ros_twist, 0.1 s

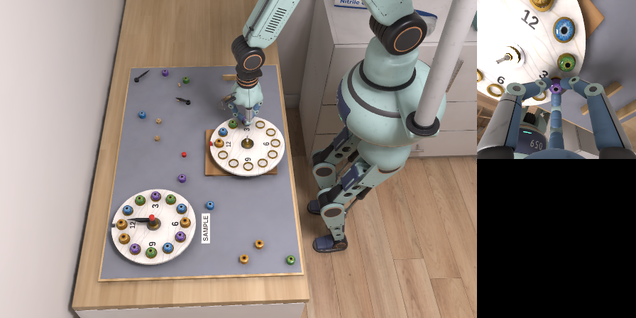R 404 103 72, 0 0 -100, 11 -99 0, 17, tips 0 -17 146, 14 7 146, -15 8 146. Base. Camera 469 1031 1126, -3 -59 -81, -100 4 0

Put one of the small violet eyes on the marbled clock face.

twist: {linear: {x: 0.001, y: 0.006, z: -0.008}, angular: {x: 0.00, y: 0.00, z: 0.00}}
gripper: {position: 0.002}
thumb: {thumb_x: 0.000, thumb_y: 0.000, thumb_z: 0.000}
index: {index_x: 0.000, index_y: 0.000, index_z: 0.000}
middle: {middle_x: 0.000, middle_y: 0.000, middle_z: 0.000}
cmd_vel: {linear: {x: 0.000, y: 0.000}, angular: {z: 0.00}}
